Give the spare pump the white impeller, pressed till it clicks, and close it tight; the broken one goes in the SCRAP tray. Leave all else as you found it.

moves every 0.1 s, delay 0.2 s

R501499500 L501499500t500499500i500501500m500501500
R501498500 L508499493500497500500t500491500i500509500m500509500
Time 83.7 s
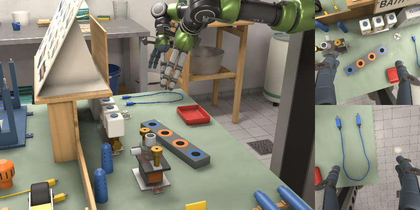C523 R504612601483599498473498596126t500425646i512574647m488574647e584536584 L510581491462592502505500600126t500575645i512426647m488426647e616533484

R501496500 L518499483500492499500t500488500i500512500m500512500
R502494500 L532499469500486498500t500489500i500511500m500511500
R502493499 L543499459500481497500t500489500i500511500m500511500
R502493499 L551499451501476497500t500489500i500511500m500511500
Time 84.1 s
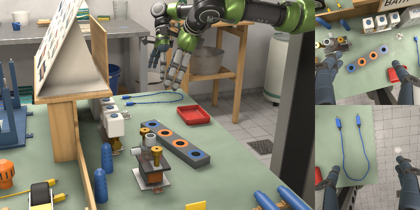C523 R504611601483599498473498596126t500425646i512574647m488574647e584536583 L515581486463593499497500600109t500564646i512438647m488438647e621534484

R502493499 L554500448501472496500t500489500i500511500m500511500
R501494500 L555500447501470496500t500489500i500511500m500511500
R501494500 L554500446501469496500t500489500i500511500m500511500
R500494501 L554500446501467496500t500489500i500511500m500511500
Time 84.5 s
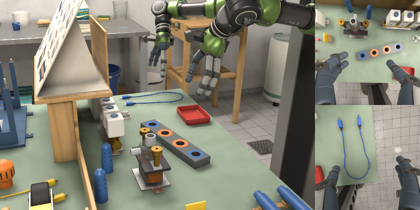C523 R504609601483599498473498596126t500425646i512574647m488574647e585536583 L533581468469595490466499594083t500551646i512450647m488450647e637536486

R501494500 L554500446502466496500t500489500i500511500m500511500
R501493500 L554499446503465496500t500494499i500505499m500505499
R501492500 L554499446503465496500t500478495i500517497m500517497
R500491500 L554500446503464496500t500493499i500506499m500506499
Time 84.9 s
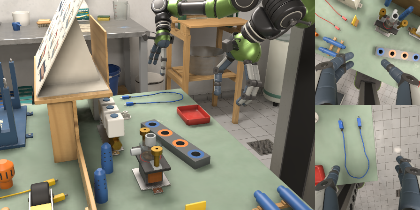C523 R504607601483599498473498596126t500425646i512574647m488574647e585536583 L552581448479596482432499573059t500538646i512462647m488462647e647535492

R501492500 L554500447503464496500t500479495i500517497m500517497
R501492500 L553500447504464497500t500509502i500494501m500494501
R501492500 L552499447504464498500
R501491501 L552500447504464498500i500490502m500490502
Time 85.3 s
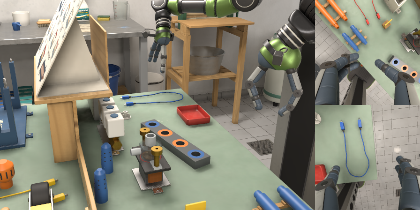C523 R504604601483599498473498596126t500425646i512574647m488574647e586536583 L570581429492598481407499537030t500522643i512475645m488475645e648535497

R501491500 L553500446504464499500
R501492500 L554500445504464499500
R501492500 L554499445504464500500
R501492500 L554500445504465500500
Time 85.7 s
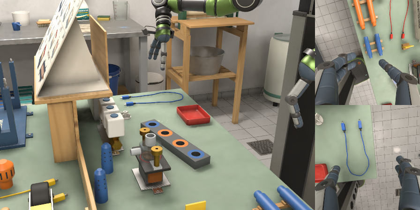C523 R504601601483599498473498596126t500425646i512574647m488574647e586536583 L589581410500599485400499494053t500536645i512465647m488465647e644535496

R501493500 L555500444504465501500
R501494500 L556502444504466501500
R501495500 L556503444504467502500
R501495501 L555504444503468502500
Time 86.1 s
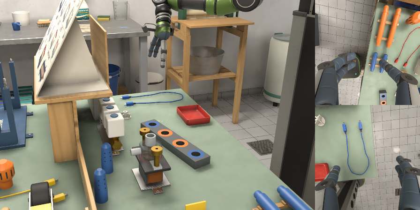C523 R504599601483599498473498596126t500425646i512574647m488574647e586536583 L608581391504600492412500453053t500536645i512465647m488465647e639536487

R501495501 L555506444503469502500
R501495501 L554509446502471502500
R501495501 L552513448502473502500
R501495501 L543518457501478502500
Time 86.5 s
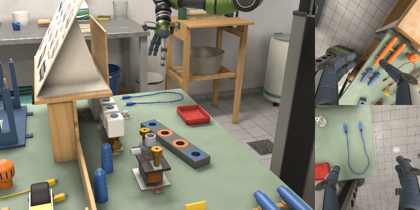C523 R504597601483599498473498596126t500425646i512574647m488574647e586536583 L626583371502600498436500423053t500536645i512465647m488465647e639534472

R501494501 L532522468500483501500
L519520482500489501500
R500498501 L509511492
hold
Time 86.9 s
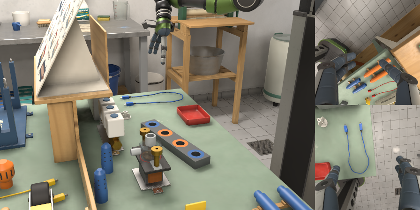C523 R504595601483599498473497596126t500425646i512574647m488574647e586536583 L639591358500600501455500411053t500536645i512465647m488465647e641532460

hold
L500499501
hold
hold
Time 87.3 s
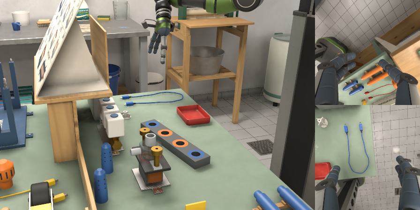C523 R504596601483599498473498596126t500425646i512574647m488574647e586536583 L639592358500600500457500410053t500536645i512465647m488465647e641531459

hold
R502499501
hold
hold
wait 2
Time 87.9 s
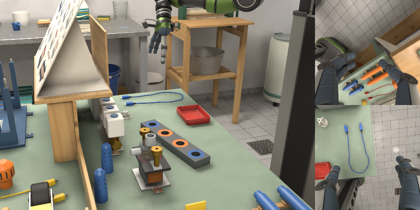C523 R504595601483599498473497596126t500425646i512574647m488574647e587536582 L639592358500600500457500410053t500536645i512465647m488465647e641531460

B500499497
B500498489
R500500502 B499496478
B498493466
B497491456
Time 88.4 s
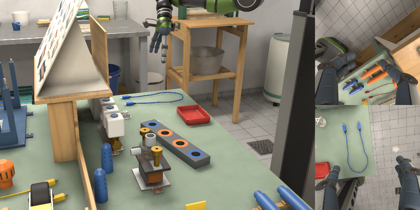C523 R506595605483599499476497597126t500425646i512574647m488574647e587536585 L633592358500600500454500411053t500536645i512465647m488465647e638531460

B497489446
B497487438
B496486431
B496485426
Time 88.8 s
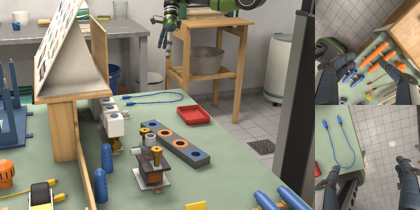C523 R515595628483599501491497600126t500425646i512574647m488574647e593536595 L604592364500600500441500419053t500536645i512465647m488465647e624532464

B496485422
B496484420
B495484420
B495484421
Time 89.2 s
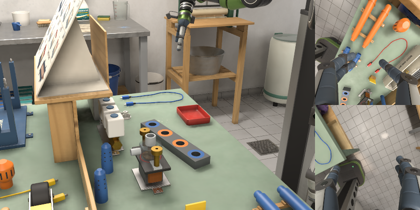C523 R536595658484599505514498599126t500425646i512574647m488574647e604536609 L562592381500600500424500435053t500536645i512465647m488465647e605531474

B495485423
B496486428
B496487434
B497488442
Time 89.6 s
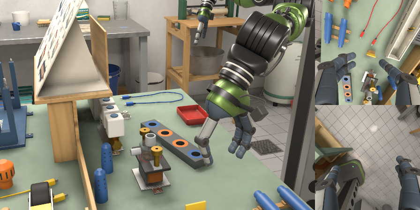C523 R559595681485599508533498594126t500425646i512574647m488574647e614536617 L529591404500600500413500451053t500536645i512465647m488465647e592531485

B497490450
B498492460
B499494471
B500496482
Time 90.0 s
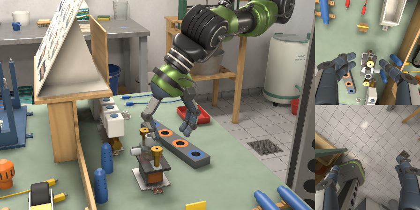C523 R583596697486599510549498587126t500425646i512574647m488574647e628536625 L505591429500600500405500468053t500536645i512465647m488465647e579531499

L501500499
hold
hold
hold
